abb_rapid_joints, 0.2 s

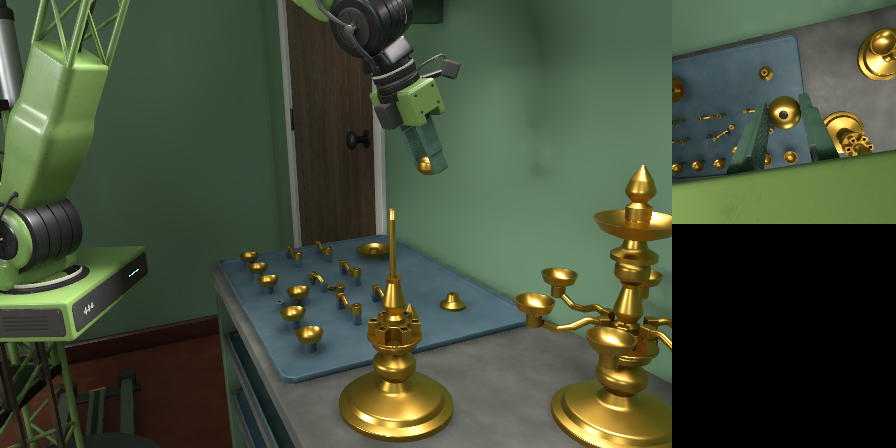R joints 18 26 104 29 37 -68, 841 -172 1041, 36 19 -91, 49 -87 1, 35. Torso joints 538. Base. Camera 746 -979 1170, -7 96 -25, 100 6 -5
MoveAbsJ [17.5,25.9,103.7,29.4,36.5,-68.5], vmax, fine, tool0;
g_MoveTo 35.1;
Set_torso [537.6];
Set_base [0.0,0.0,0.0];

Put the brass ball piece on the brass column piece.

g_MoveTo 22.1;
Set_base [0.0,0.0,-4.7];
